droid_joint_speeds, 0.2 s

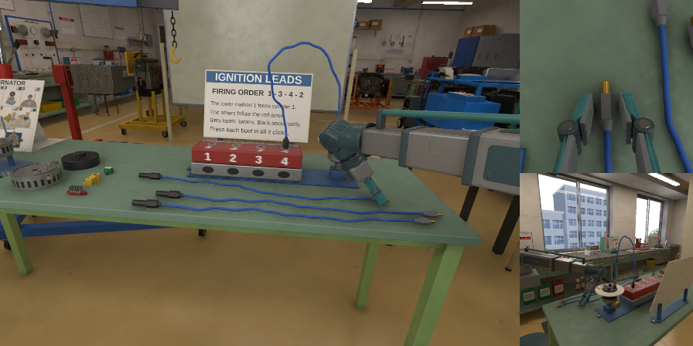R joints 50 83 103 82 -31 -109 -53, 319 -487 20, -64 0 -77, -1 100 0, 28. Torso joints 582. Base. Camera 612 287 389, 7 -92 -38, -100 -9 3

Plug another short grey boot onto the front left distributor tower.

[0.00, 0.00, 0.000, 0.000, 0.00, 0.00, 0.00, 1.00, 0.000, 0.000, 0.000, 0.00]
